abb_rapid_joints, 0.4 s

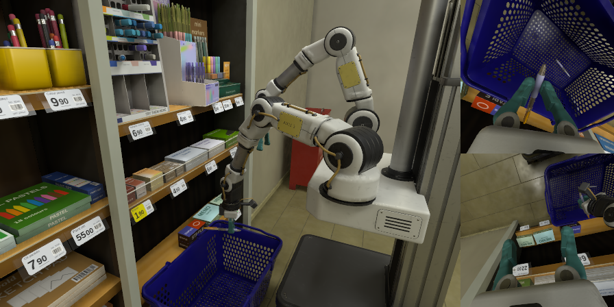R joints -7 13 -8 120 3 47 -3, 408 -181 613, 0 0 -100, 0 100 0, 72. L joints -24 71 -3 86 9 23 35, 451 25 328, -1 0 -100, -35 94 0, 9. Torso joints 293. Camera 36 856 942, 43 -85 -32, -89 -45 0
T_ROB_R: MoveAbsJ [-7.4,13.5,-8.4,120.2,2.7,46.5,-2.5], vmax, fine, tool0;
T_ROB_R: g_MoveTo 72.0;
T_ROB_L: MoveAbsJ [-24.1,71.2,-3.4,86.0,9.0,23.3,35.0], vmax, fine, tool0;
T_ROB_L: g_MoveTo 9.1;
Set_torso [292.7];

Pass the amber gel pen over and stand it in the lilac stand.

T_ROB_R: MoveAbsJ [-6.4,13.1,-8.2,120.6,5.4,46.0,-2.8], vmax, fine, tool0;
T_ROB_L: MoveAbsJ [-23.0,68.8,-2.1,89.8,8.4,18.9,33.1], vmax, fine, tool0;
T_ROB_L: g_MoveTo 0.0;
